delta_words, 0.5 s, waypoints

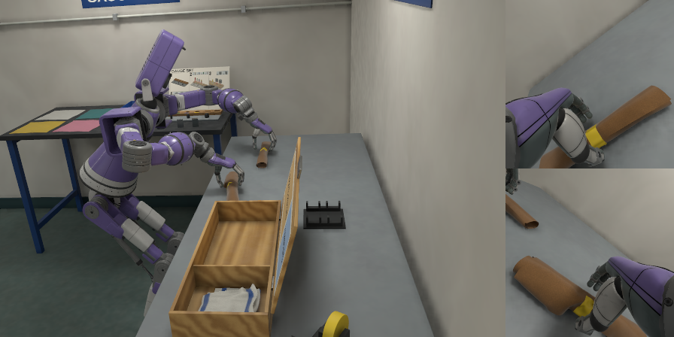R -136 728 1709, 13 99 0, 99 -13 2, 58, tips 15 10 125, 21 83 125, 4 84 125, -13 84 122. L 4 718 2092, -9 100 1, -99 -9 10, 58, tips 15 -10 125, 21 -84 126, 4 -83 125, -13 -84 122. Base. Camera 1628, -2 37 93, 100 6 0

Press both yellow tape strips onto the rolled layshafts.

R right 3 down 18 near 1 open 1t500500500i500500500m500500500r500500500 L left 2 down 28 tipaway 0t500500500i500500500m500499499 B500500500
